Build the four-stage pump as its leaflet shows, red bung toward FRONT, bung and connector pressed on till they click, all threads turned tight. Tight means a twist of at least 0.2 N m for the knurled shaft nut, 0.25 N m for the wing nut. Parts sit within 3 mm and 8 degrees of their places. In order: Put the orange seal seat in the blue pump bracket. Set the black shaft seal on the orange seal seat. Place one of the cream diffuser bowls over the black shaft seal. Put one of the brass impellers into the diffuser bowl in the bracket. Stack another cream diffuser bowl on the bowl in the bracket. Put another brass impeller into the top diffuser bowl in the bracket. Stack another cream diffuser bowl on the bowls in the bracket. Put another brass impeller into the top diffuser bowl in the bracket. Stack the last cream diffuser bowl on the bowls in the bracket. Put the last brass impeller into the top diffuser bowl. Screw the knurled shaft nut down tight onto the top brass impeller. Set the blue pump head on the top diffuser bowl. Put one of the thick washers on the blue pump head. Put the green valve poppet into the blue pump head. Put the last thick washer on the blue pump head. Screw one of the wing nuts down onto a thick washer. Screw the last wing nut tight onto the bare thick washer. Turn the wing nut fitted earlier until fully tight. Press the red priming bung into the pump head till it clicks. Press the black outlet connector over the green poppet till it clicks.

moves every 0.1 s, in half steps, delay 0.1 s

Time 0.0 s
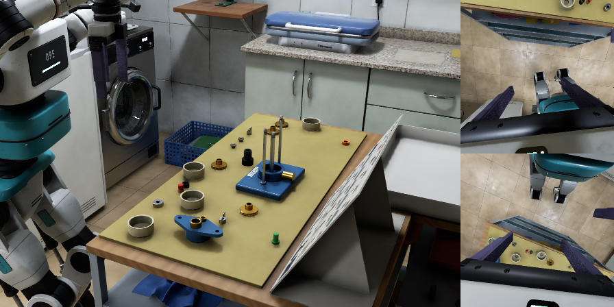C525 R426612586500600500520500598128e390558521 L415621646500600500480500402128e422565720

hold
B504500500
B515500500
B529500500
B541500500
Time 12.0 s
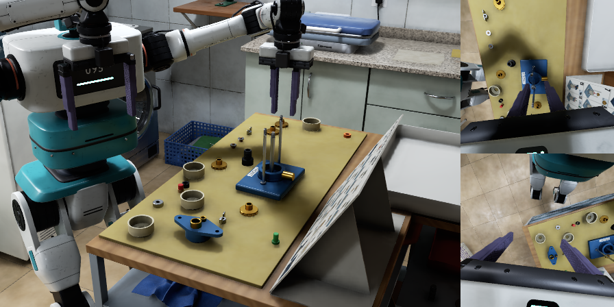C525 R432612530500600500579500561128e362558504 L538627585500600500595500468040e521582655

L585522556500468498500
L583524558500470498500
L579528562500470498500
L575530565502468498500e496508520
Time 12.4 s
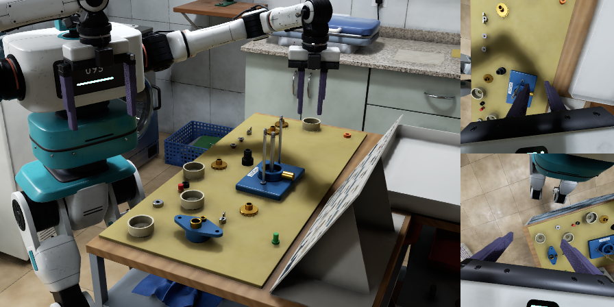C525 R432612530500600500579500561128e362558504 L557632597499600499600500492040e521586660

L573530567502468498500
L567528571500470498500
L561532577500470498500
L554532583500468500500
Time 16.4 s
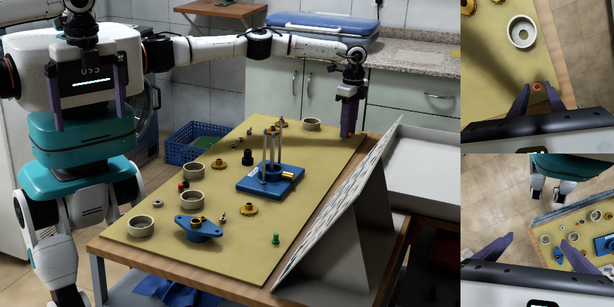C525 R426612527500600500583500556128e354558507 L597674659500600500562500579040e522601665

hold
L500500500500500500460
hold
hold
hold
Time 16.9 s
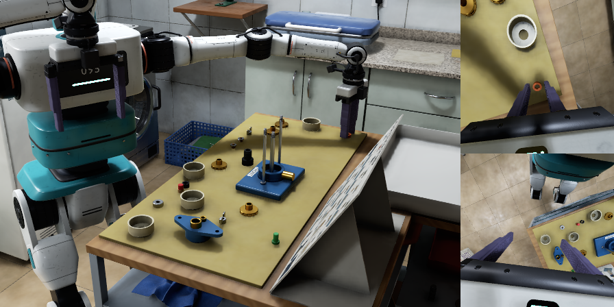C525 R426612527500600500583500556128e354558507 L597674659500600500562500579027e522601665

L500498498
L498480490500504500500
L495462474500510500500
L487452450500518500500
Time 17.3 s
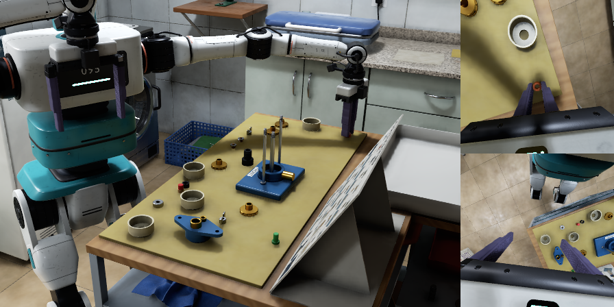C525 R426612527500600500583500556128e354558507 L597673658500600500563500578022e522601665

L483450430500526500500
L480454418500532500500
L474460411500532502500
L470460409500532502500
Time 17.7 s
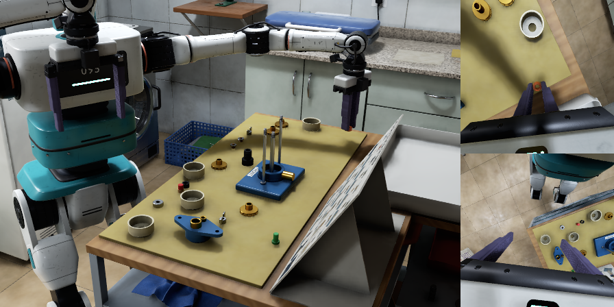C525 R426612527500600500583500556128e354558507 L593662644501600500576499565022e521599667

L468460411500532502500
L464462413498532502500
L460462415498532500500
L454460419500530500500
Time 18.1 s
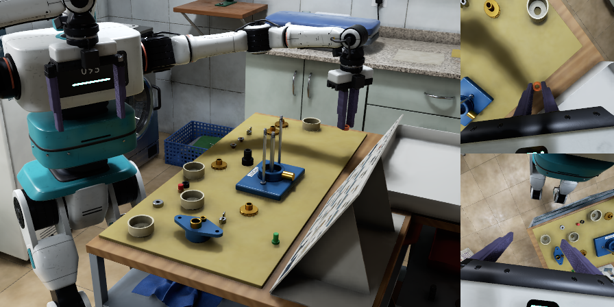C525 R426612527500600500583500556128e354558507 L586653624500600500590500544022e523596663

L447458423500530502500e504478480
L441458427500532502500
L437458433498532502500
L431460439498532502500
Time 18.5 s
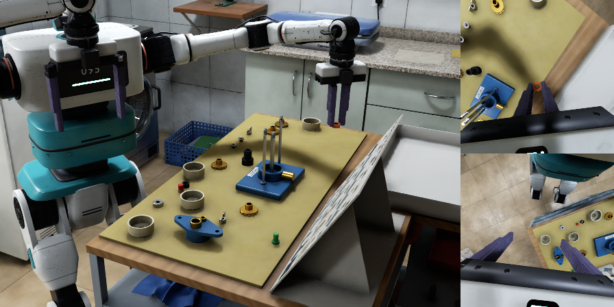C525 R426612527500600500583500556128e354558507 L574644607501600501598499521022e523593660

L427460443500532502500
L423460447500530502500
L421462450500530502500
L417464454500532502500
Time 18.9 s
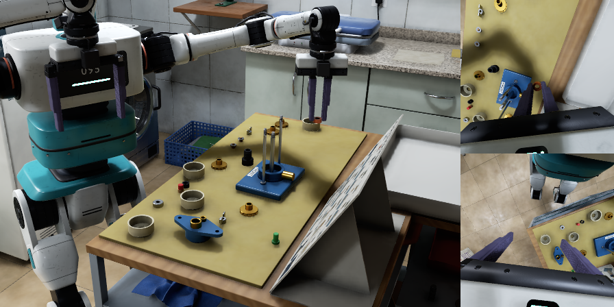C525 R426612527500600500583500556128e354558507 L558635594501600500600499496022e524590657

L415466458500532502500
L417472460500532502500e500482482
L421482464500532502500e500482482
L437492473500530502500e500488486
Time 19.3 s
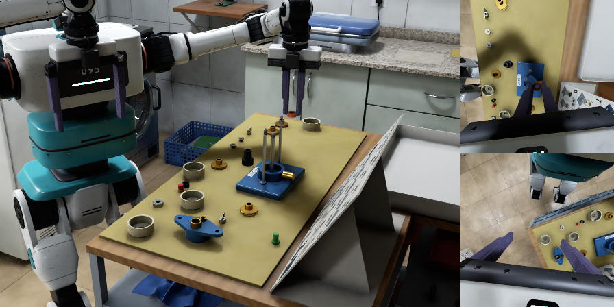C525 R426612527500600500583500556128e354558507 L540627584501600500596499472022e524587653

L458500483500528502500e500494492
L480502492500518502500
hold
hold
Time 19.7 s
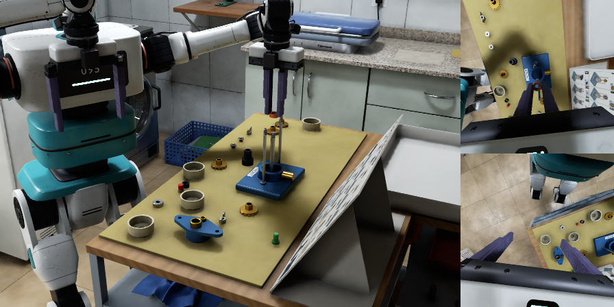C525 R426612527500600500583500556128e354558507 L529627580500600500588500453022e524585650

hold
L502520500
L502542500
L500550500
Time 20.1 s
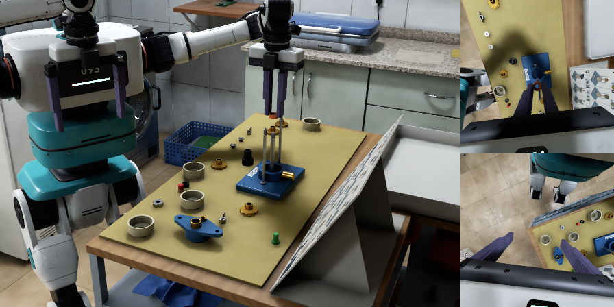C525 R426612527500600500583500556128e354558507 L529627580500600500588500453022e524585651

L500548500
L500540500
L500536500
L500542500498500500500
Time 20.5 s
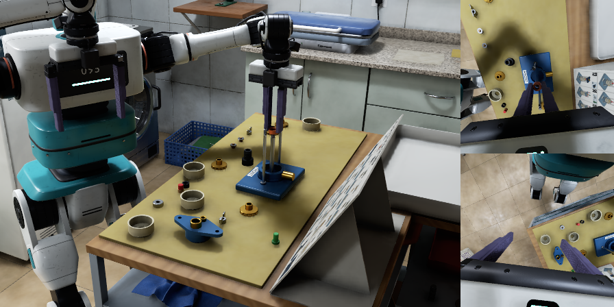C525 R426612527500600500583500556128e354558507 L529639580500600501588500453022e525589653

L500550500
L500564500
L500576500
L500572500
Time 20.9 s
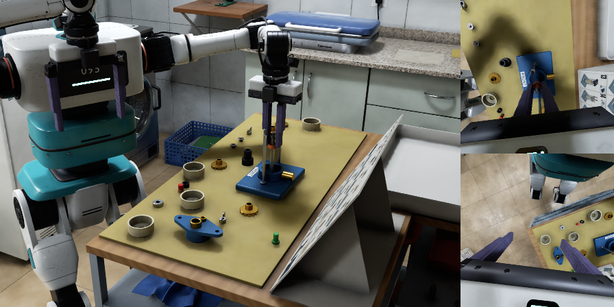C525 R426612527500600500583500556128e354558507 L530650580500600500588500453022e525593654

L500558500e500508502
L500542500
L500528500
L500526502
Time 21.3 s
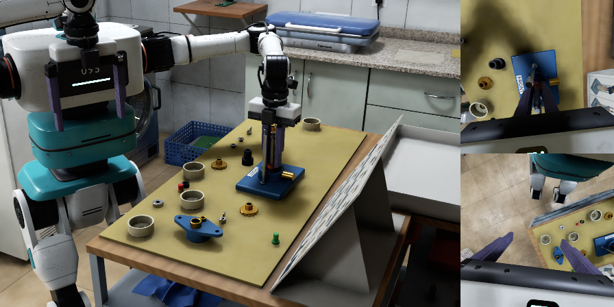C525 R426612527500600500583500556128e354558507 L530664580500600500588500453022e525596655

L500522500
L500512500
hold
hold
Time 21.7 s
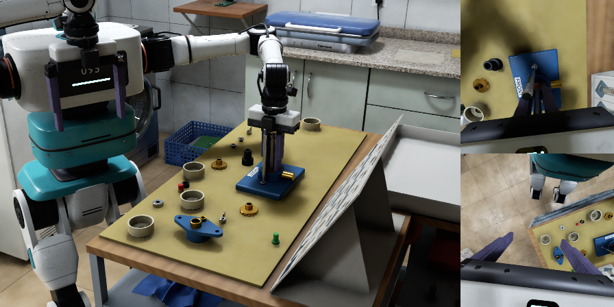C525 R426612527500600500583500556128e354558507 L529668580500600500588500453022e525597655

L500500500500500500510
L500500500500500500503
L500488500
L500468500
L500442500
L500420500
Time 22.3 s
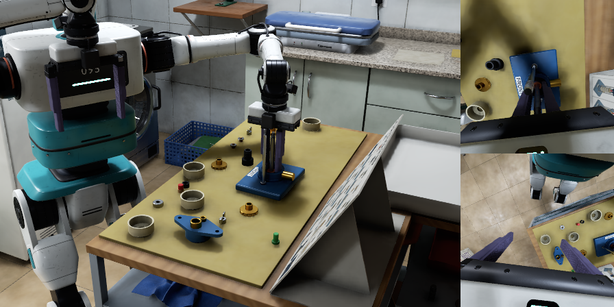C525 R426612527500600500583500556128e354558507 L530666580500600500588500453025e525596656

L500406498
L500400500e498466486
L500400500
L498400500
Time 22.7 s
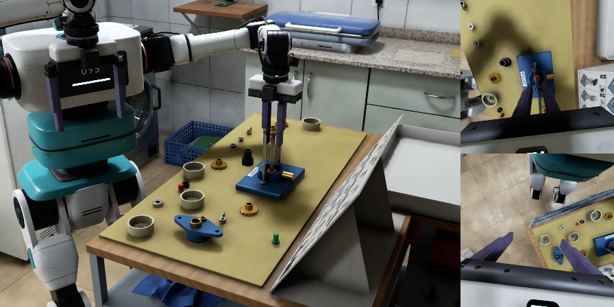C525 R426612527500600500583500556128e354558507 L530645580500600499588500453025e525591654

L490412498
L478432498502502500500
L456456495502504500511
L428480491500504500500
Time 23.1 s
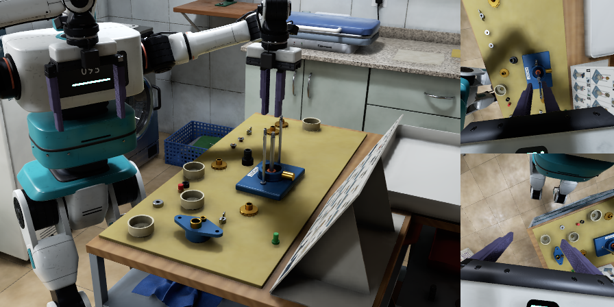C525 R426612527500600500583500556128e354558507 L527625580500600500588500452025e524585650

L412502488500504500500
L408518488500506500500e498486484
L410538488500506502500
L418558490500506502500
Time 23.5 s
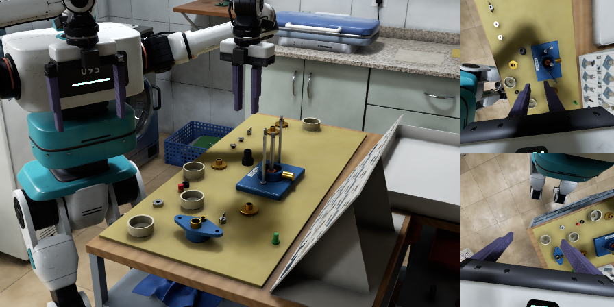C525 R426612527500600500583500556128e354558507 L509624578501600500586499449036e524582647

L426570491500506502500
L428572491500506502500
L426572491500506502500
L428572491500506502500e501502458
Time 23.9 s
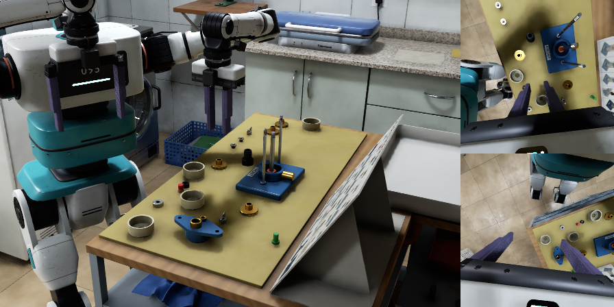C525 R426612527500600500583500556128e354558507 L492638576501600500584499445036e525583642

L432570491500506502500
L436568491498506502500
L448560493498506502500
L466544497500508502500
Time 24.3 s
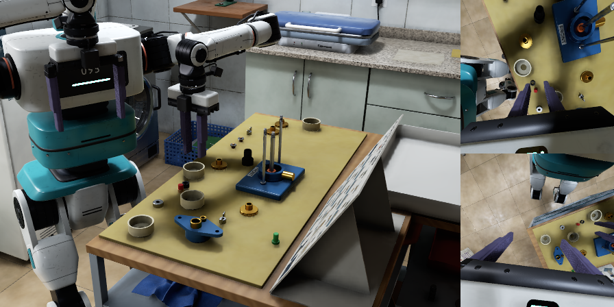C525 R426612527500600500583500556128e354558507 L476654574501600500581500441036e525584631

L482526498
L494512500
hold
L500500500
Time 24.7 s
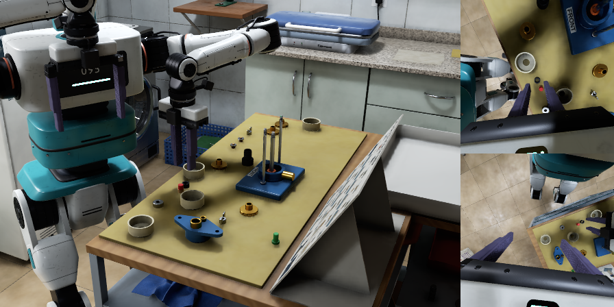C525 R426612527500600500583500556128e354558507 L472661573500600501579500439036e525586626

hold
L500508498
L500524500
L502536500
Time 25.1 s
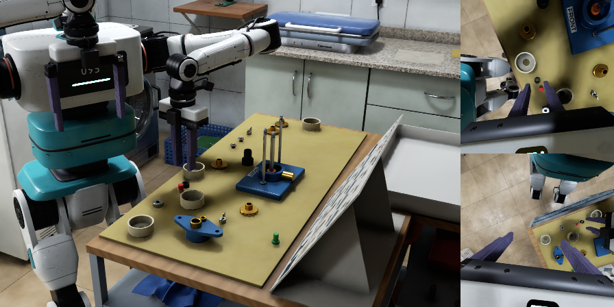C525 R426612527500600500583500556128e354558507 L472661573500600500579500439036e525587626

L502544500
L500544500
L498534500e500512492
L500522502e500502498
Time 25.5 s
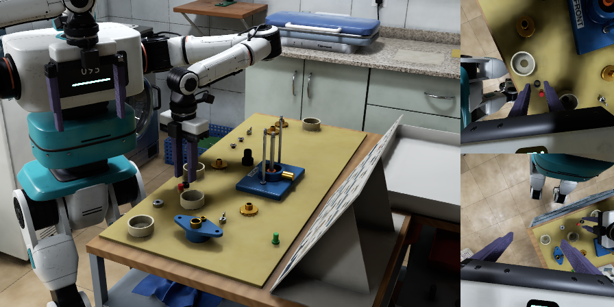C525 R426612527500600500583500556128e354558507 L472671573500600501579501439036e525591624

L500512500
hold
L500502500
L500502500498500500464
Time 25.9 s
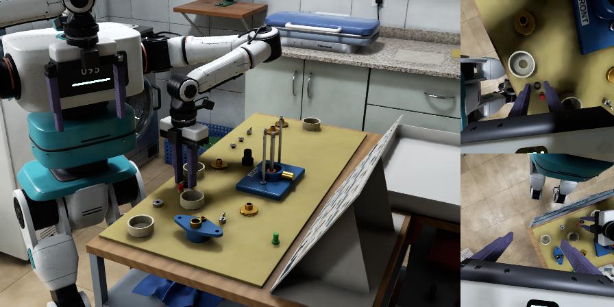C525 R426612527500600500583500556128e354558507 L472674573500600500579500439036e525592624

hold
hold
hold
hold
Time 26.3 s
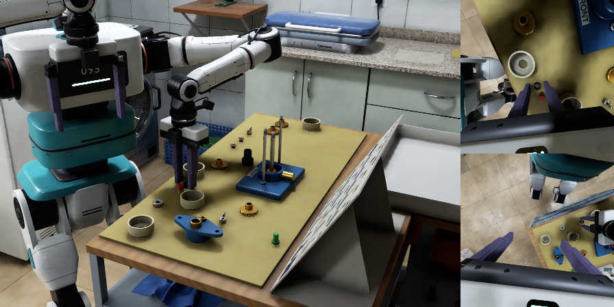C525 R426612527500600500583500556128e354558507 L472674573500600500579500439036e525592624

hold
L502496500
L504476500
L512454502
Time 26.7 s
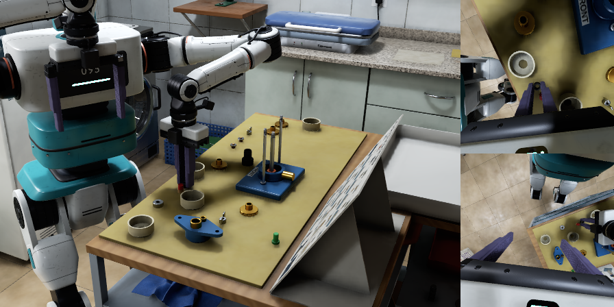C525 R426612527500600500583500556128e354558507 L472674573500600500579500439019e525592624

L530434505502498500500
L548422505502494500500
L564424507502494500500
L574428509502494498500
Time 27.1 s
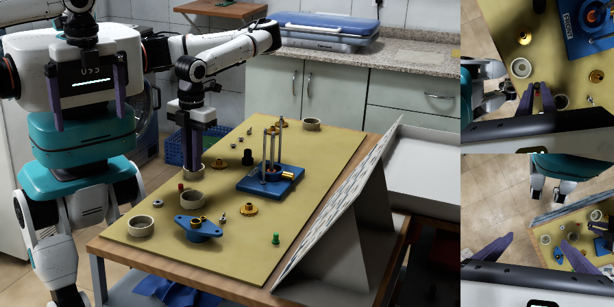C525 R426612527500600500583500556128e354558507 L478660574500600500580500440019e526587632

L578432512500494498500
L578432510500494498500
L580432510502494498500e495488536
L580434510502494498500e493484526
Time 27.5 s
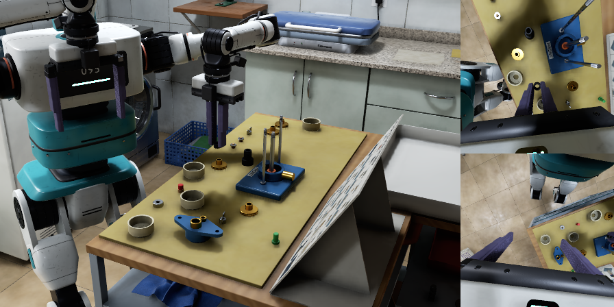C525 R426612527500600500583500556128e354558507 L495644576500600499583500444019e525586645

L582438510502492498500
L584442510500492498500
L586454510500494498500
L586470510500494498500
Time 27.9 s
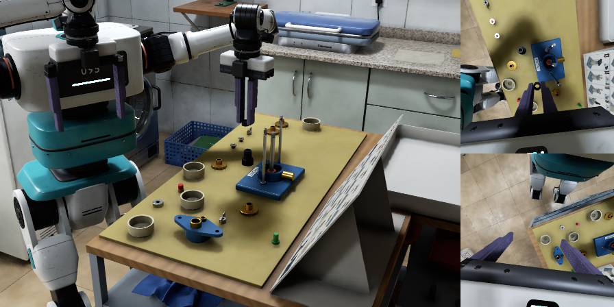C525 R426612527500600500583500556128e354558507 L513630578500600500586500448019e524584650

L570488507500494498500
L548500505502494498500
L524504502
hold
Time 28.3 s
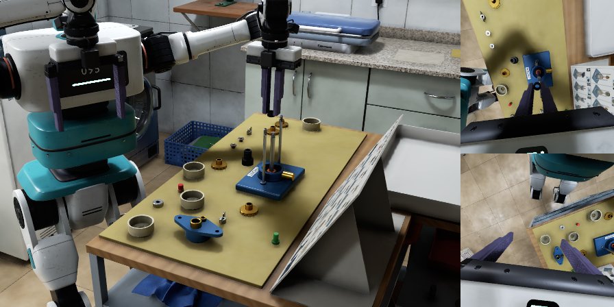C525 R426612527500600500583500556128e354558507 L529626580499600500588501452019e524585650

hold
L500500500
L500504500
L500520498
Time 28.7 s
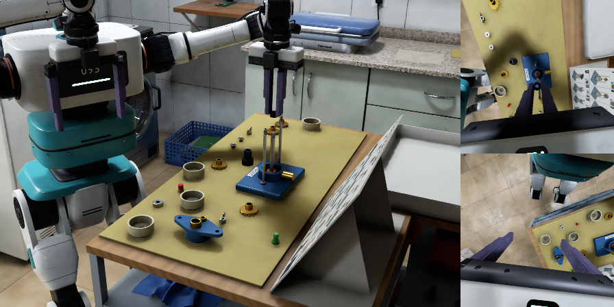C525 R426612527500600500583500556128e354558507 L529626580500600501588500453019e524585650

L500540498
L500548498
L500548500498500500500
L500542500
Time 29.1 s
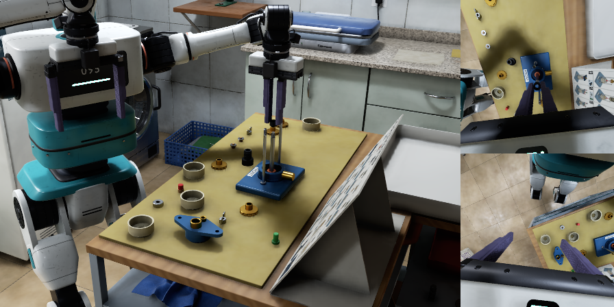C525 R426612527500600500583500556128e354558507 L529634580500600501588500453019e525587651

L500538500
L500542500
L500552500e500510508
L500568500e500512508
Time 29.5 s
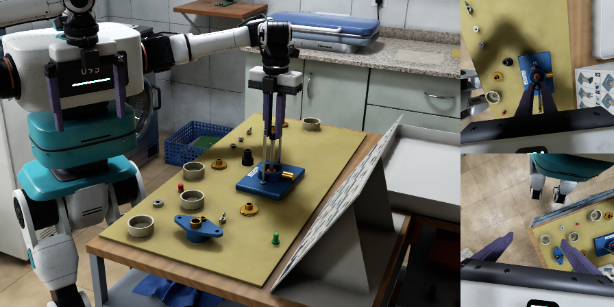C525 R426612527500600500583500556128e354558507 L529643580500600500588500453019e525591653

L500578500e500514508
L500572500e500516506
L500556500
L500538500
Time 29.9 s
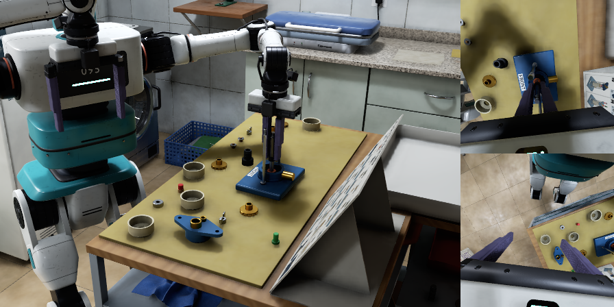C525 R426612527500600500583500556128e354558507 L529659580500600500588500453019e525594655

L500524500
L500512500
hold
hold
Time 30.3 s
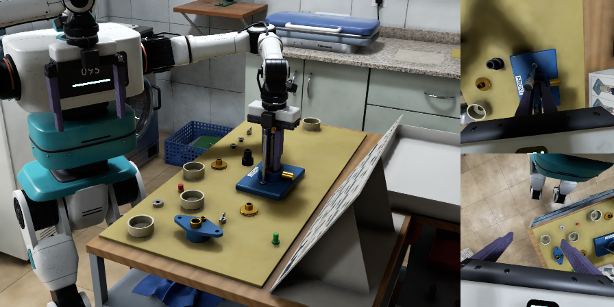C525 R426612527500600500583500556128e354558507 L529665580500600500588500453019e525595655

hold
L500500500500500500510
L500500500500500500505
hold
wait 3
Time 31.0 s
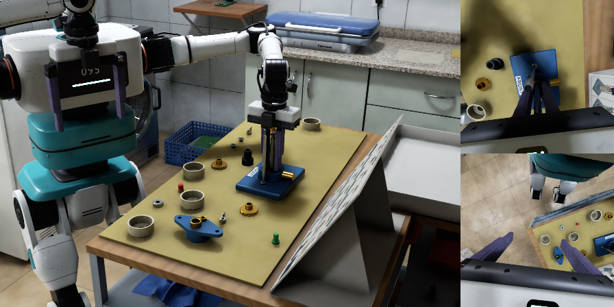C525 R426612527500600500583500556128e354558507 L529665580500600500588500453024e525595655

R506510498500510500460 L500488500
R516530494500530500460 L500468500
R528554491500542500460 L500444498
R538574487500546500460e528510495 L500424498
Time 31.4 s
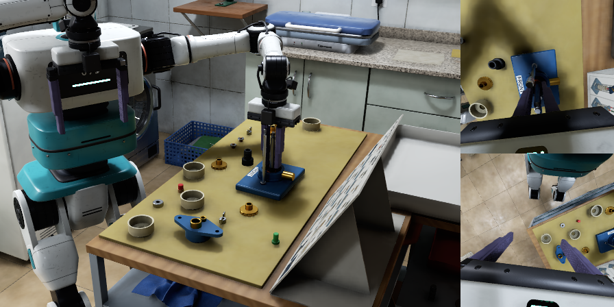C525 R427615526500600500589500546124e356559507 L529662580500600500588500453024e525595655

R544586485500546500474e536514493 L500410500
R546588485500546498500e542522493 L500404500
R546590483500546498500e544526495 L500406500
R546592481500546498500 L500410500
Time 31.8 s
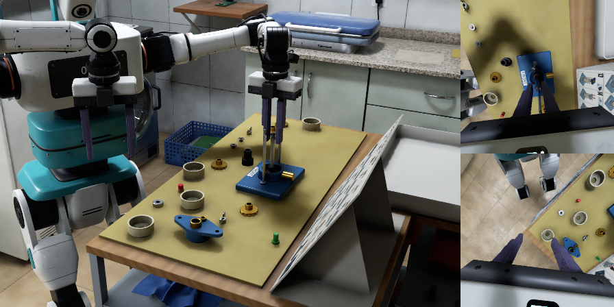C525 R437633523500600500599500512076e364562505 L530643580500600499588499453024e524589654

R546590483500546498500 L500424490502502500500
R542586487500546498500 L498446476502506500500
R534574489498546500500 L499468454500512500511
R522554490498546500500 L499486430500516500500
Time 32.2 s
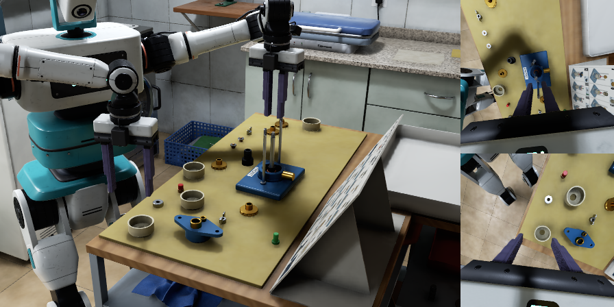C525 R446653520500600501597501477076e375570504 L529626577500600500587500451024e524583648

R512532494500536498500 L498496412500518500500
L496496404500518500500
R502502500 L498496404500516498500
L498498410498516498500
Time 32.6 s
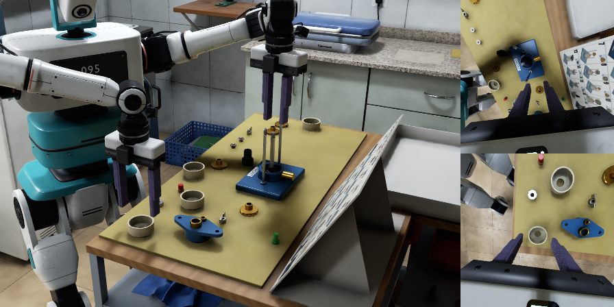C525 R450661518500600500588501453076e379573505 L529623559499600501580501440035e523579630

L499504426498518500500
L499514450498518500500
L501514472498514498500
hold
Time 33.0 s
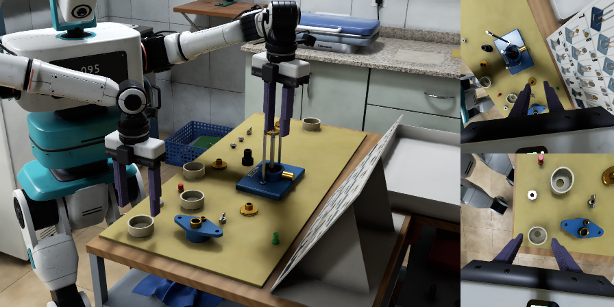C525 R450661518500600500588500453076e379573505 L528624543499600501571501430035e520578614

hold
hold
L500500500
R500502500
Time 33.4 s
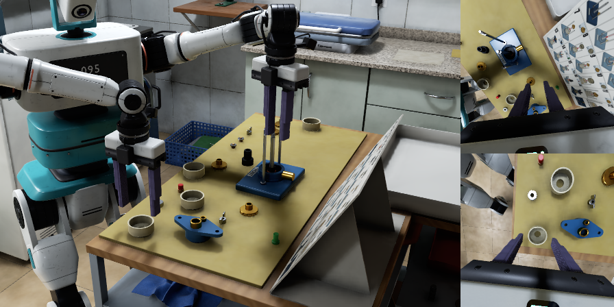C525 R450661518500600500588500453076e379573505 L528625542500600500569500428035e519578614

R500512500
R500526498e506506500
R500536500
R502536500
